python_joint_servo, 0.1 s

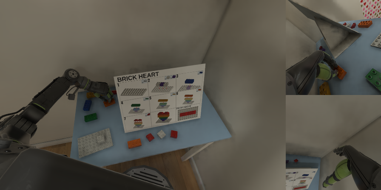R joints 109 17 -59 65 -117 104 -140, 585 -109 549, -1 0 -100, 100 0 -1, 96, tips 15 -12 123, 21 106 124, 4 106 125, -13 107 122, -28 104 102. L joints 20 48 -21 75 98 -73 -82, 449 325 39, 5 -17 -98, -28 95 -18, 5, tips 15 -36 125, 24 -57 126, 7 -57 126, -10 -40 66, -21 -39 60. Torso joints 472. Base. Camera 95 21 652, 58 15 -80, 25 -97 0
right.servo_j([1.894, 0.293, -1.031, 1.129, -2.050, 1.816, -2.451])
right.gripper.move(0.096)
right.move_thumb(0.015, -0.012, 0.123)
right.move_index(0.021, 0.106, 0.124)
right.move_middle(0.004, 0.106, 0.125)
right.move_ring(-0.013, 0.107, 0.122)
right.move_little(-0.028, 0.104, 0.102)
left.servo_j([0.352, 0.846, -0.361, 1.302, 1.714, -1.279, -1.428])
left.gripper.move(0.005)
left.move_thumb(0.015, -0.036, 0.125)
left.move_index(0.024, -0.057, 0.126)
left.move_middle(0.007, -0.057, 0.126)
left.move_ring(-0.010, -0.040, 0.066)
left.move_little(-0.021, -0.039, 0.060)
torso.move(0.472)
base.move(0.000, 0.000, 0.000)

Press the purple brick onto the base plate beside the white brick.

right.servo_j([1.894, 0.292, -1.032, 1.125, -2.051, 1.815, -2.453])
left.servo_j([0.354, 0.835, -0.365, 1.280, 1.709, -1.276, -1.446])
left.move_index(0.024, -0.057, 0.125)
